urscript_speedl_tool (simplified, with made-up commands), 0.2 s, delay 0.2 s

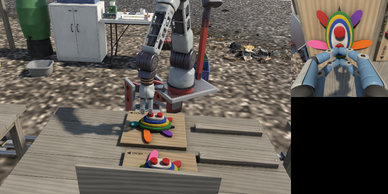R 17 641 998, 2 100 0, -8 0 -100, 0, tips 19 -8 143, 18 4 143, -18 6 145, -18 -6 145. Camera 752, 1 49 87, 100 -2 0

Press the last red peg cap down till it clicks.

speedl(in_tool([0.000, 0.000, -0.053, 0.00, 0.00, 0.00]), a=5)
rq_move(255)
set_thumb([0.000, -0.040, 0.019])
set_index([0.000, 0.058, 0.031])
set_middle([0.000, 0.065, 0.033])
set_ring([0.000, -0.065, 0.033])
